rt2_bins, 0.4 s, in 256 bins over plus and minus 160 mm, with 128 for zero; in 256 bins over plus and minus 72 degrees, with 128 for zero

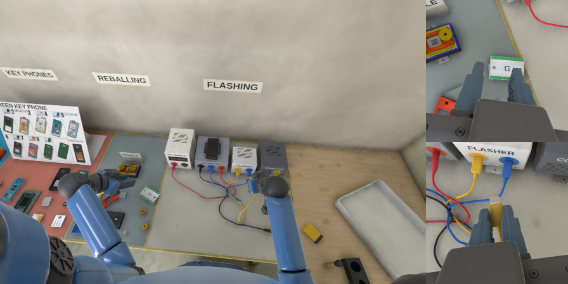R 477 -126 119, 47 16 -87, 32 -95 0, 16. L 419 374 160, 49 -28 -83, -50 -87 0, 33. Base. Camera 103 7 896, 59 5 -81, 9 -100 0

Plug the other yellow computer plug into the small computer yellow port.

0 156 67 113 128 128 102 255 128 128 128 128 128 128 166 128 128 128
